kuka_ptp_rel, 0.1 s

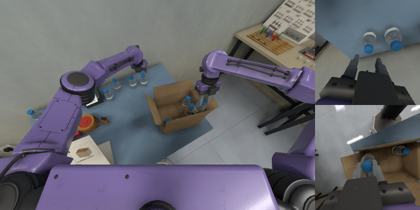R joints 104 53 69 109 -41 -110 -108, 434 -231 245, -24 -7 -97, -28 96 0, 30. L joints 87 7 66 39 -68 -57 -139, 739 108 159, 41 -7 -91, 16 99 -1, 49. Torso joints 839. Base. Head 0 60. Camera 119 0 757, 50 0 -87, 0 -100 0

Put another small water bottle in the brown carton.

R: PTP_REL {A1 -0.12, A2 -0.18, A3 0.05, A4 -0.30, A5 0.04, A6 -0.03, A7 -0.10}
R: GRIP(17.8)
L: PTP_REL {A1 -0.30, A2 -0.36, A3 0.21, A4 -0.87, A5 0.27, A6 -0.13, A7 -0.55}
